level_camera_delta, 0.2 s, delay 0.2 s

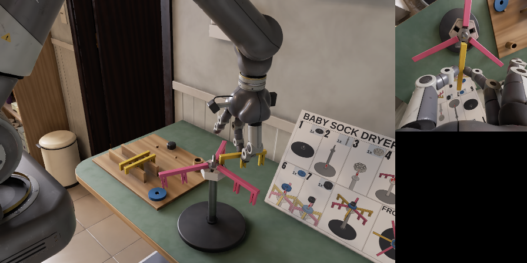R 119 420 705, -2 100 7, -29 -7 95, 6, tips 0 -16 176, 30 112 168, 0 13 178, -30 113 167. Base. Camera 1497, 0 46 89, 100 -1 0

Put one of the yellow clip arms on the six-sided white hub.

R501505502499500500494t500513495i500500500m500480492r500501500 B500500500
